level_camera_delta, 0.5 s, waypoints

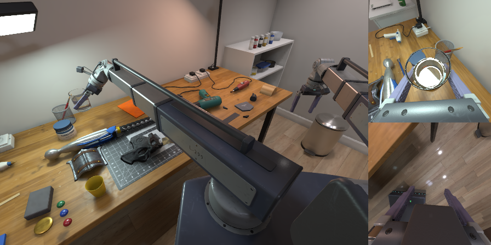R 614 509 740, 0 100 0, 99 0 -12, 80. L -533 424 713, -74 64 -20, -26 0 97, 71. Camera 1313, -1 62 79, 100 2 0

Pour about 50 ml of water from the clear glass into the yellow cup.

R500500500500500500500 L565499414500481500490
